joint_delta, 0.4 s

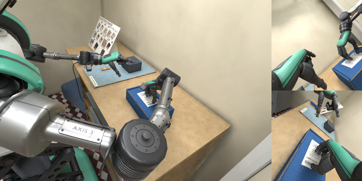R joints 79 47 -77 87 101 -58 -50, 558 -134 889, 11 -1 -99, 20 98 1, 40, tips 14 19 124, 21 75 125, 4 74 125, -13 74 121, -27 76 109. L joints 30 51 -44 127 -11 -32 63, 527 65 972, 66 -35 -66, -59 31 -75, 69, tips 15 11 124, 15 -104 124, 6 -44 74, -10 -40 66, -21 -39 60. Torso joints 241. Base. Camera 148 -528 1366, 49 62 -61, 82 -57 7

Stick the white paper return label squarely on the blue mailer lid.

R495489497491496505500527t502483500i500516500m500507500r500508500l500508500 L502498498496501500499502t500502500i500499500r500500500l500500500 B500500500
